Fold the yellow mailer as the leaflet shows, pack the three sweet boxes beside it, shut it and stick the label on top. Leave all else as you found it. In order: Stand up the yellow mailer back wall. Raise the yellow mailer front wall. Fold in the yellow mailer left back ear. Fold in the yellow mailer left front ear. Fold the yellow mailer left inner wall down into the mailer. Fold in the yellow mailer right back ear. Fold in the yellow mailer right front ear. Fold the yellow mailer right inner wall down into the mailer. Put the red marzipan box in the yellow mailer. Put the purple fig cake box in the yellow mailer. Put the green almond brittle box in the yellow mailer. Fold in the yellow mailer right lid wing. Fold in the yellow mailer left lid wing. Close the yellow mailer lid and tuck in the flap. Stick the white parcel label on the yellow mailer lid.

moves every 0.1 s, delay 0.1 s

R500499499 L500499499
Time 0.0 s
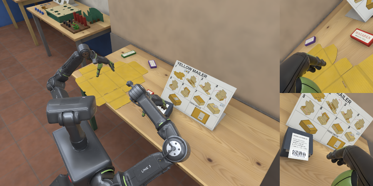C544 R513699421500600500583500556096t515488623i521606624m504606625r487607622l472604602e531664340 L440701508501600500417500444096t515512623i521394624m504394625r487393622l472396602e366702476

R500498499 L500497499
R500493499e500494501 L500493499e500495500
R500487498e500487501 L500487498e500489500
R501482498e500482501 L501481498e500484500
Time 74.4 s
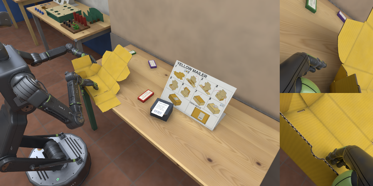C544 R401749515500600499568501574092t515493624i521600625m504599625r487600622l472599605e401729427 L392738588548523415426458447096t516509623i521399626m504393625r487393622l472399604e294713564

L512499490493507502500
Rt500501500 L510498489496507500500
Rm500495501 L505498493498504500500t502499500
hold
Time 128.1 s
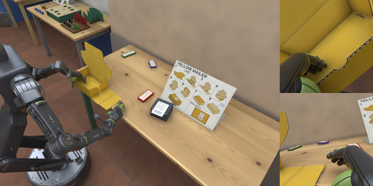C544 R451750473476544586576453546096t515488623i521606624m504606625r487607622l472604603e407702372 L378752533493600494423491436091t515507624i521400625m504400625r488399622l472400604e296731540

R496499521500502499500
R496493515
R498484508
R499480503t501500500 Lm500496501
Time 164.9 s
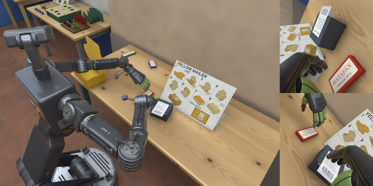C544 R507713435503600509535491593096t515488623i521606624m504606625r488607621l473603603e488660333 L499733507525593528426500568083t515502624i521404626m504404625r488403621l473404606e397696519

hold
hold
L507508496500499500500
L515517491500498500500
L517521489500498500500
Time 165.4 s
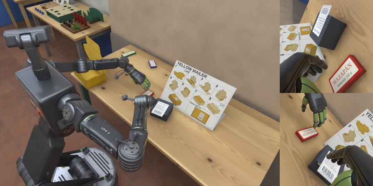C544 R507713435503600509536491593096t515488623i521606624m504606625r488607621l473603603e488660333 L500735507525593528426500567083t515502624i521404626m504404625r488403621l473404606e399696517

L515522491
L510525494500499499500
L504525497
L500519499
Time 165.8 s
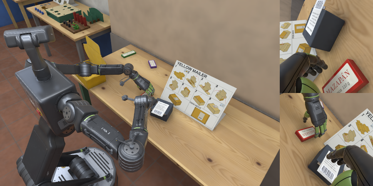C544 R507713434503600509536491593096t515488623i521606624m504606625r488607621l473603603e488660333 L507746503524593528424500565083t515502624i521404626m504404625r488403621l473404606e404699510

L499510500
L499504500
hold
hold
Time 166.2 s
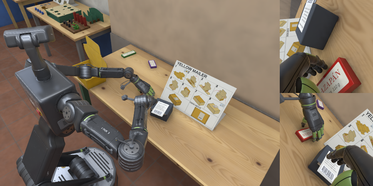C544 R507713435503600509535491593096t515488623i521606624m504606625r488607621l473603603e488659333 L507752503525593528424500565083t515502624i521404626m504404625r488403621l473404606e405701508

Lt500494500i500506500m500506500r500506500l500505502
Lt500488500i500512500m500512500r500512500l500511503
Li500511500m500512500r500512500l500511502
Lt500489500i500511500m500512500r500512500l499511500
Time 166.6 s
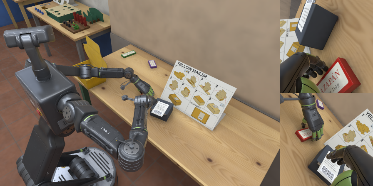C544 R507713435503600509536491593096t515488623i521606624m504606625r488607621l473603603e488659333 L507752503525593528424500565067t515494625i521413626m504412625r488412621l473413610e405701508

Lt500491500i500505500m500505500r500505500
Lt500501500i500505500m500505500r500505500l499502499
Lt500498500i500502500m500501500r500505500l500502500
Lt500490499i500506499m500503499
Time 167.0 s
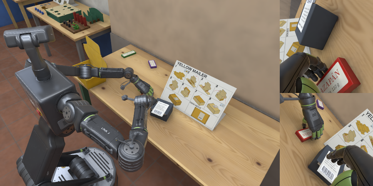C544 R507713435503600509536491593096t515488623i521606624m504606625r488607621l473603603e488659333 L507752503525593528424500565056t515490625i521419626m504419626r488420621l472420609e405701508

Lt501480498i499508499m500504499
Lt501479497i499509499m500505499
Lt501479497i499512499m500508499r500502500l500503500
Lr500503500
